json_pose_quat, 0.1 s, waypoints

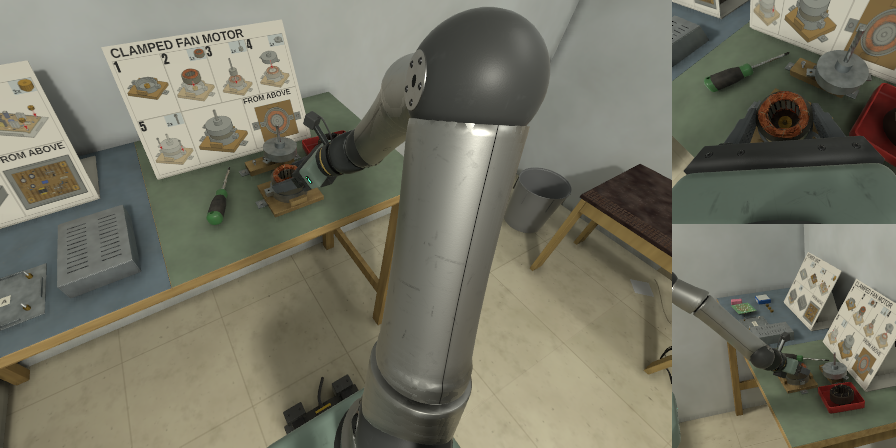R 572 -79 54, 65 49 -59, 60 -80 0, 77. Base. Camera 2 112 540, 59 -33 -74, -48 -88 0
{"arm": {"position": [0.572, -0.079, 0.054], "rotation": [0.144, -0.845, -0.282, -0.431], "gripper": 0.077}, "base": [0.000, 0.000, 0.000]}

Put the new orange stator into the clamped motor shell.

{"arm": {"rotation": [0.142, -0.845, -0.281, -0.433], "gripper": 0.066}}
